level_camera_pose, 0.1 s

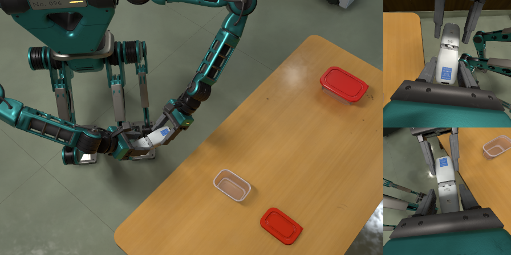R -179 1218 690, 61 70 36, 51 0 -86, 57. L -113 1228 729, -61 71 -36, -51 0 86, 51. Camera 1367, -1 85 52, 100 1 0
R455804423561570536551500414057 L472807432439571464449500586051

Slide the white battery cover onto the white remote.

R456805423559573535552500414057 L472807432439571464449500586041
